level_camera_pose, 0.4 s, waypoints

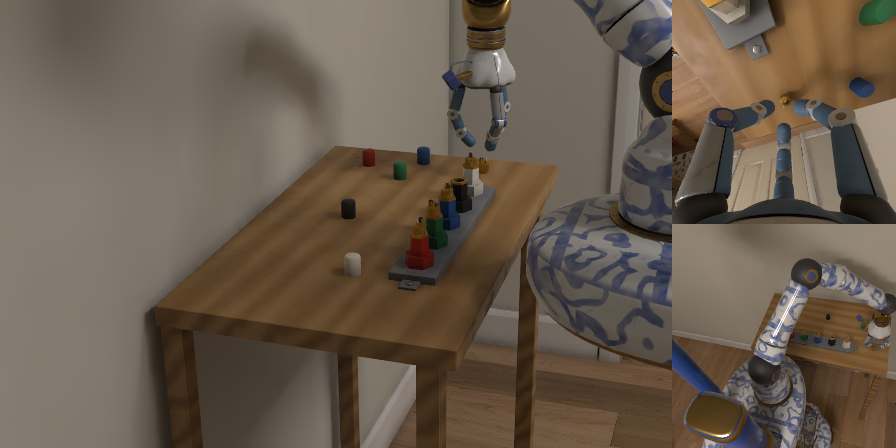R 219 565 1701, 1 100 0, -31 0 95, 26, tips 0 -21 147, 18 10 147, -18 11 147. Base. Camera 625, -1 38 92, 100 3 0
R555641675501600500469500595026t500500500i500500500m500500500 B500500500

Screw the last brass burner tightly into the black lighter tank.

R555645675500600500445500584026
